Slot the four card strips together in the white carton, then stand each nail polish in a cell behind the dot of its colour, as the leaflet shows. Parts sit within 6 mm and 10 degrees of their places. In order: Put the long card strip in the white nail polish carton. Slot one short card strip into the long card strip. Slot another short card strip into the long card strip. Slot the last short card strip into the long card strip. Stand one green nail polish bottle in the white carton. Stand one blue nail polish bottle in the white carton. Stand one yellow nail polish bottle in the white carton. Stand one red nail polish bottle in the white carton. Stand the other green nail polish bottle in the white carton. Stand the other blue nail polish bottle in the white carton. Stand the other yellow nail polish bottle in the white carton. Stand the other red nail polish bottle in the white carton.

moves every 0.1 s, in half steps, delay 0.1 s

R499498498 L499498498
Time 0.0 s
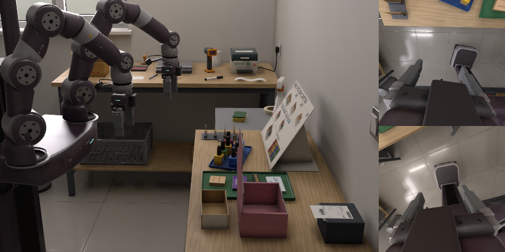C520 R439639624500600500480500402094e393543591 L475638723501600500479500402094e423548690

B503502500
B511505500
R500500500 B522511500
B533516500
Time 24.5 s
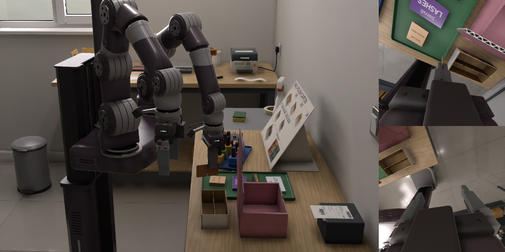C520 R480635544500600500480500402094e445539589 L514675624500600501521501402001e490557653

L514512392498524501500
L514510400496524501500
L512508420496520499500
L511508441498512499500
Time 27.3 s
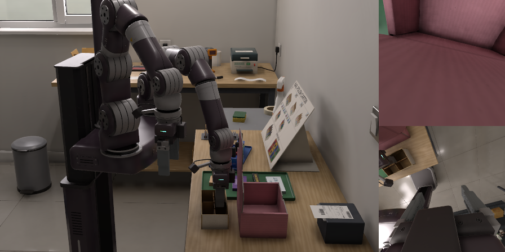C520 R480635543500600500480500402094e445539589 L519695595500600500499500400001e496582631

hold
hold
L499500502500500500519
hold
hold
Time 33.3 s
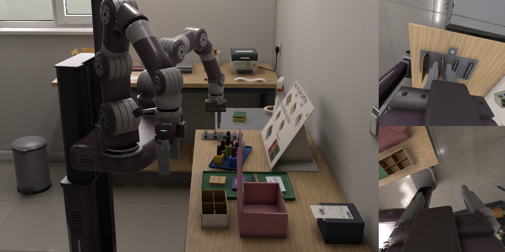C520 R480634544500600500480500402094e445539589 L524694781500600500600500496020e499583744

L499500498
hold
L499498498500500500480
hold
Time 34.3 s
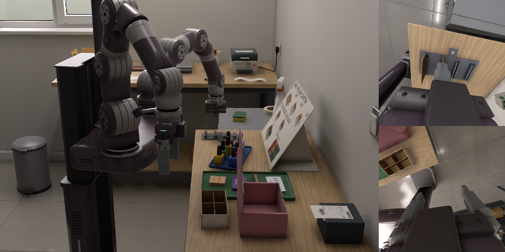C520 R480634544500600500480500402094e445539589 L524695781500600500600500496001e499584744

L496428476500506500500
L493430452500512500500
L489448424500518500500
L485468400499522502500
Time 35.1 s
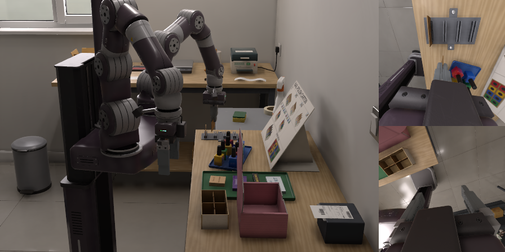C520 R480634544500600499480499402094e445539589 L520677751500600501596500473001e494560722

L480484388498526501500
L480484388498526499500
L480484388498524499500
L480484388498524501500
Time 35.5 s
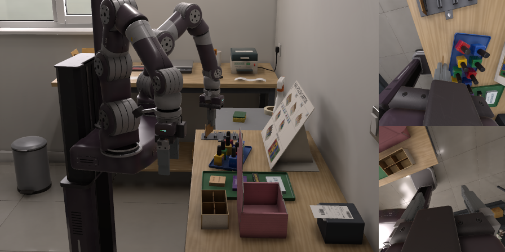C520 R480634544500600499480499402094e445539589 L517674731500600501591500458001e492554711

L479484390498526501500
L479486390498526501500
L479486390498526499500
L479486392498526499500
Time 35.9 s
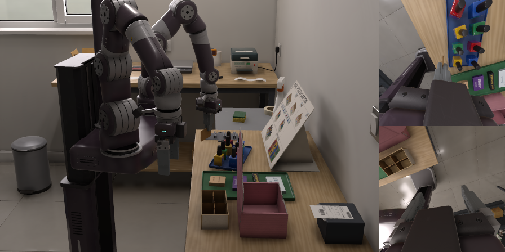C520 R480634544500600499480499402094e445539589 L513671708500600501581501442001e487549697

L477486391496524501500
L479486390496524501500
L481488391498526501500
L482488389498526501500
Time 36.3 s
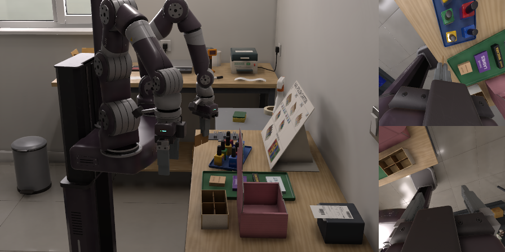C520 R480634544500600500480500402094e445539589 L509668685500600501570501429001e481547686

L484490387496526501500
L486494388496526501500
L493496388496526501500
L497500387498524501500
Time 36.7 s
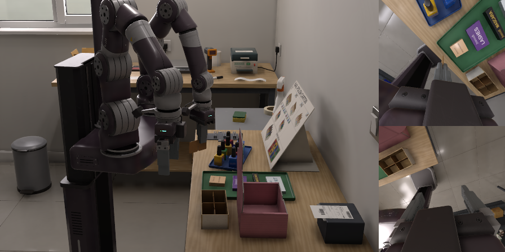C520 R480634544500600500480500402094e445539589 L506666661500600501555501417001e479546676

L503504387498524501500
L509510388496526501500
L515514388496526501500
L521516390498526501500
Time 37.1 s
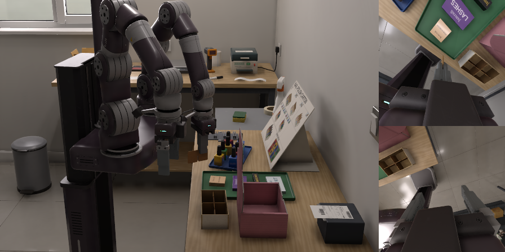C520 R480635544500600500480500402094e445539589 L506667638500600501539501408001e482550663

L523518390498526501500
L525522391496524499500
L527524391496524499500
L528524394498526499500
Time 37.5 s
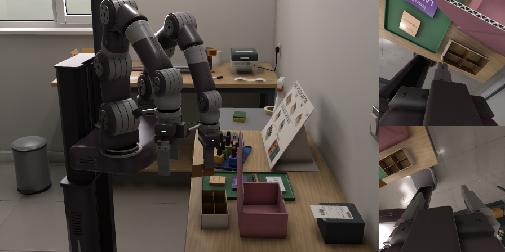C520 R480635543500600500480500402094e445539589 L511672612500600501520501402001e488561645

L526522401498524501500
L524522409498522499500
L519520426496518499500
L514518446496512499500
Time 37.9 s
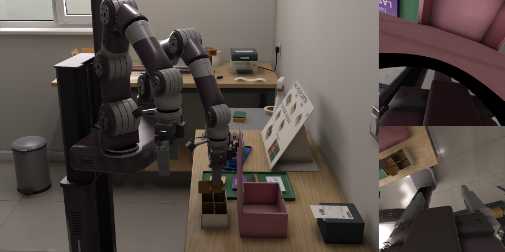C520 R480635543500600500480500402094e445539589 L516676593500600501505501400001e491570636

L509516467
L504514485498502499500
L501510496
L500506500
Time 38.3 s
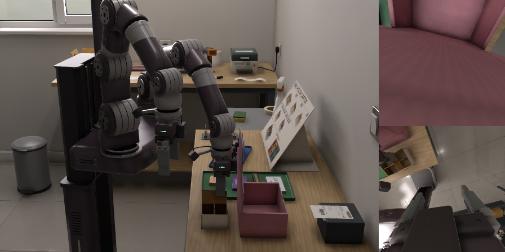C520 R480635543500600500480500402094e445539589 L518680585500600500499500400001e493576630

hold
hold
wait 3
L498500506
hold
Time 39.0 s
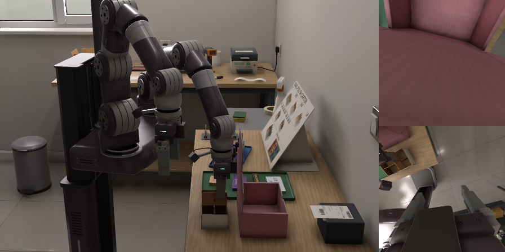C520 R480635543500600500480500402094e445539589 L518680585500600500499500400001e493577630

hold
hold
L499508502
L499518502
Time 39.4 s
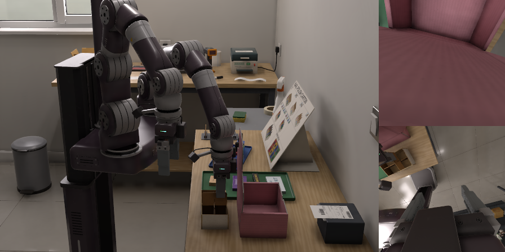C520 R480635543500600500480500402094e445539589 L518681585500600500499500400001e493577630

L499530504
L499538502
L499544502
L499546502
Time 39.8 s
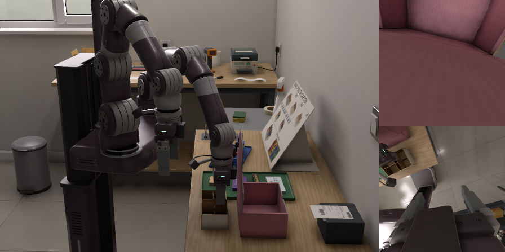C520 R480635543500600500480500402094e445539589 L519688586500600500499500400001e494580629

L499540502
L499530504
L499516504
hold
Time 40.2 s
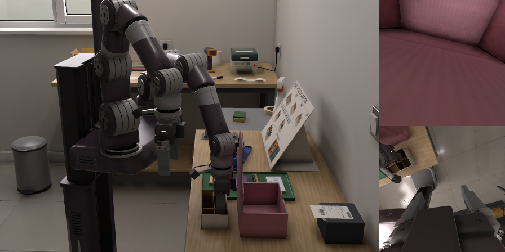C520 R480635543500600500480500402094e445539589 L519695586500600500499500400001e495586627

hold
L499502502500502500519
hold
hold
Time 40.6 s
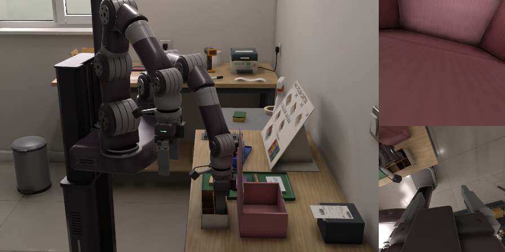C520 R480635543500600500480500402094e445539589 L519696586499600500498500400020e495587626

hold
L498484506500498500500
L498460508
L495452532500492500500
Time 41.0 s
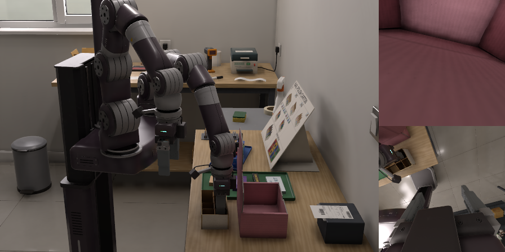C520 R480635543500600500480500402094e445539589 L519692586499600500499500400020e495584628

L492464573500484500500
L489476603500478500500
L490482616500474500500
L490486616500474500500
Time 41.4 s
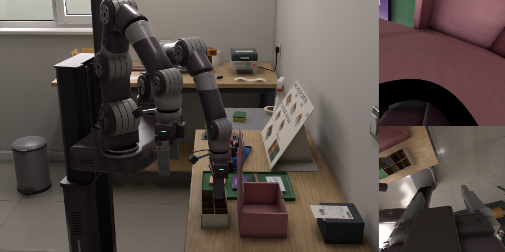C520 R480635543500600500480500402094e445539589 L517687601500600499511499401020e494575635

L488486615502474501500
L488486615502474501500
L488486613502474499500
L488486615502474499500
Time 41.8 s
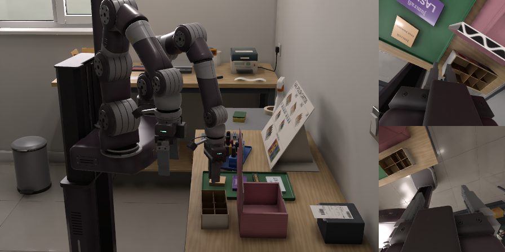C520 R480635543500600500480500402094e445539589 L515684625500600499530499405020e495565647

Re500502500 L488486613502474501500e506468558
L488486615502474501500
L490486614502474501500
L491484612502476501500
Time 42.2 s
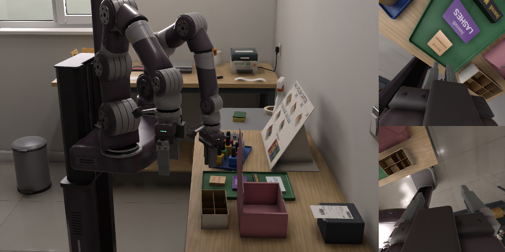C520 R480634544500600500480500402094e445539589 L513681651500600499549499413020e495557664

L488482613502474501500
L490482614502474501500
L493482612502474501500
L497482612502474501500
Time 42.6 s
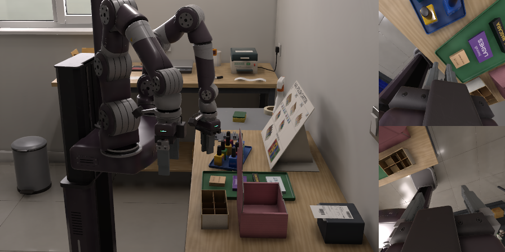C520 R480634544500600500480500402094e445539589 L511678672500600499563499422020e494554676

L503486611502474499500
L507494612502476499500
L507504612504476501500
L507510614504474501500
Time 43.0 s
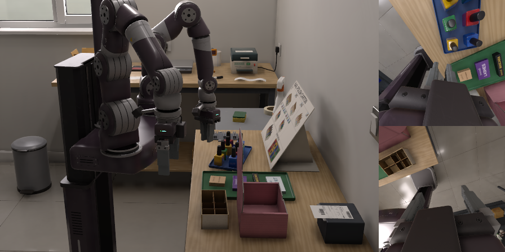C520 R480634544500600500480500402094e445539589 L512676695500600498576499435020e492551691

L507512614504474501500
L505512614502474501500
L502514615502474501500
L500514615504474499500
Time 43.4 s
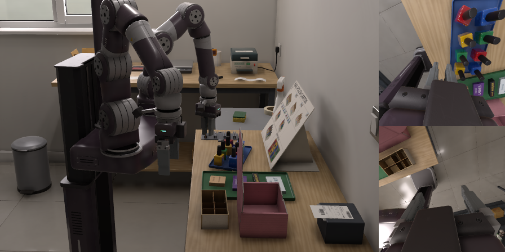C520 R480634544500600500480500402094e445539589 L513679719500600498587499451020e494555706

L500512616504474499500
L500510616504474501500
L499512614502476501500
L499512614502476501500
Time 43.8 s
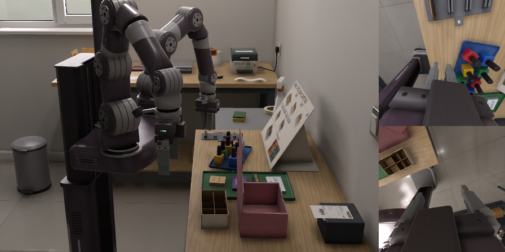C520 R480634544500600500480500402094e445539589 L513681743500600499595500468020e493560721

L499512614504474501500
L499512612504474501500
L498512608502476499500
L496512593502480499500
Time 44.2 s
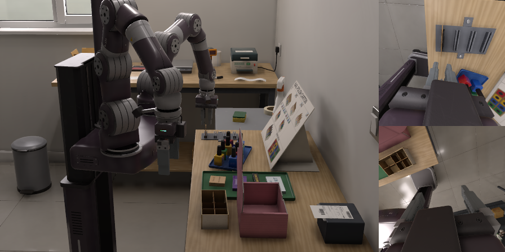C520 R480634544500600500480500402094e445539589 L513684766500600499599500485020e492567734

L497510574502484501500
L499510554502490501500
L499510531
L498508514502498501500
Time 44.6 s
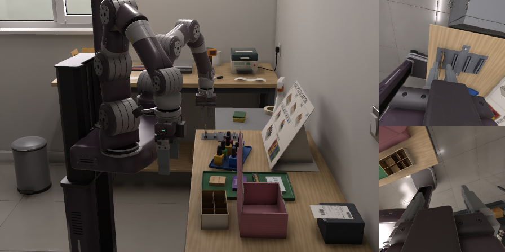C520 R480634544500600500480500402094e445539589 L513687780500600499600500495020e491574743

L499506504
hold
L501500498502500499500
hold
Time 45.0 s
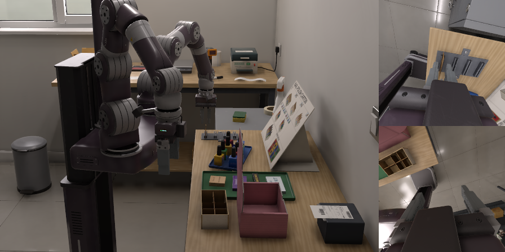C520 R480634544500600500480500402094e445539589 L513688781500600499600500496020e492576744

hold
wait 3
L499498496
hold
hold
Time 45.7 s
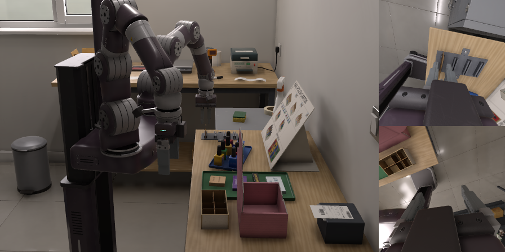C520 R480634544500600500480500402094e445539589 L513688781500600500600500496020e491576744

hold
L501518498
L500536500
L500534500
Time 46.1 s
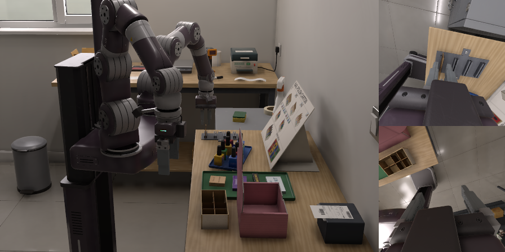C520 R480634544500600500480500402094e445539589 L513691781500600500600500496020e492577744

L500522500
hold
hold
hold
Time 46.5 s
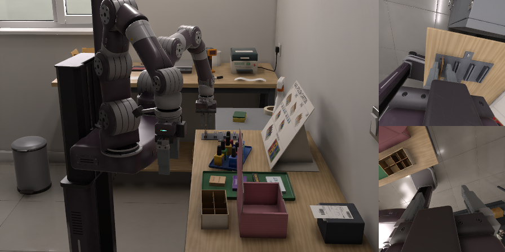C520 R480634544500600500480500402094e445539589 L513695781500600500600500496020e493581746

L499498498500498500480
hold
hold
hold
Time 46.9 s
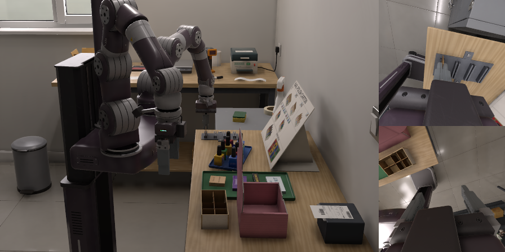C520 R480634544500600500480500402094e445539589 L513695781500600500600500497001e493581746

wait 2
L498470499
L499442496500502500500
L501428475500506500500
L502430451500512500500
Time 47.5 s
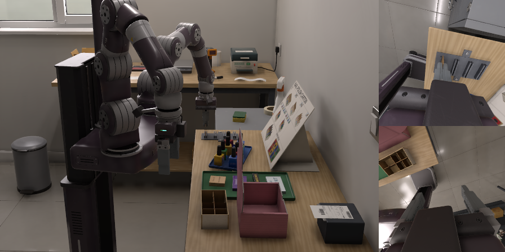C520 R480634544500600499480499402094e445539589 L513690781500600500600500496001e492577744

L504448422500520500500
L506468400499526502500
L505478389498528501500
L505480387498528501500
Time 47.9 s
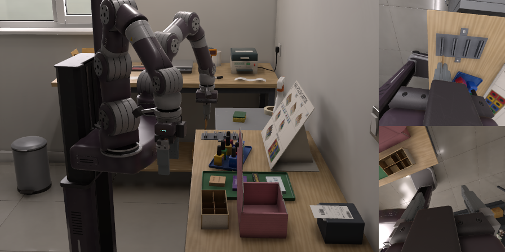C520 R480634544500600499480499402094e445539589 L514678763500600501598500480001e491562729

L503480387498528499500
L503480387498530499500
L501480388498530499500
L501480388498528499500
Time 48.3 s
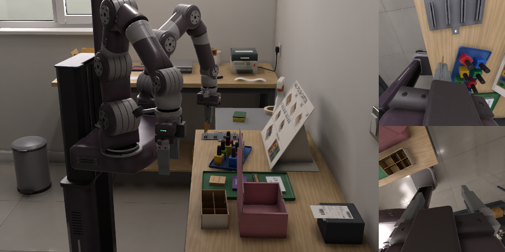C520 R480634544500600499480499402094e445539589 L515675743500600501593500463001e491556718

L501480388498528501500
L499480387498530501500
L495480388498530499500
L491482387498528499500
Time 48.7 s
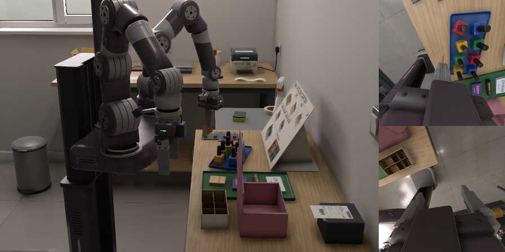C520 R480634544500600499480499402094e445539589 L516671719499600501583501444001e489551704

L488490388498528499500
L486498388496528501500
L490506389496528501500
L497512389496528501500
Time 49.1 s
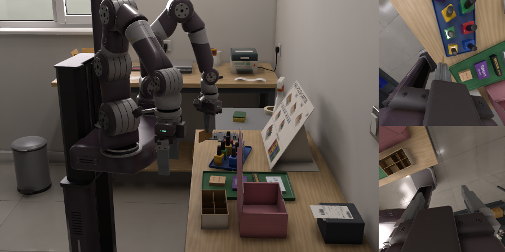C520 R480634544500600500480500402094e445539589 L513668695500600501570501428001e485547691

L501514388498530499500
L503512387498530499500
L505512387496528501500
L507512388496528501500
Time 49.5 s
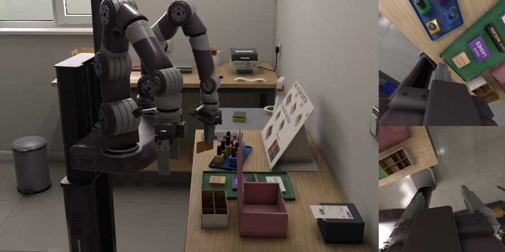C520 R480634544500600500480499402094e445539589 L513671672500600502553502415001e488549679

L507512388496528501500
L508512386496530499500
L508512386498530499500
L509510388498528501500
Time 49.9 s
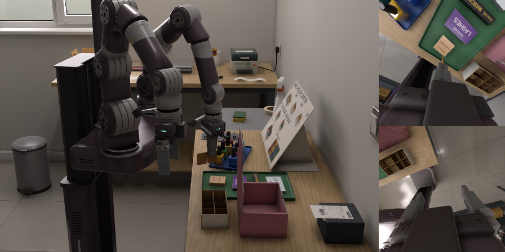C520 R480634544500600500480500402094e445539589 L515674648500600501535501406001e491553665

L510510386496528501500
L509512388496528501500
L510512393498528499500
L509512403498524499500
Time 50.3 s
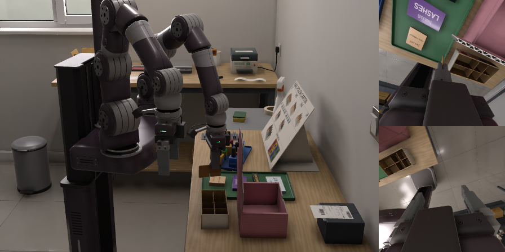C520 R480635543500600500480500402094e445539589 L517676624500600501515501401001e492559651

L508512421496518499500
L506510441496514501500
L502510465
L501510484
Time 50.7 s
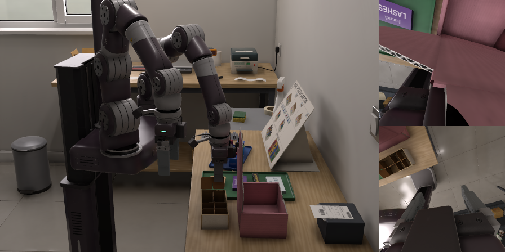C520 R480635543500600500480500402094e445539589 L518679607500600501500501400001e493566642

L499508496
L500506500
hold
L499500502
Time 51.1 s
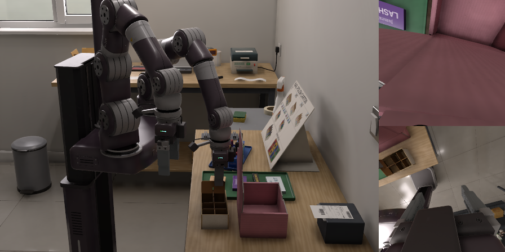C520 R480635543500600500480500402094e445539589 L518680605499600500499500400001e494568640

hold
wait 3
L499498504
L498498506
hold
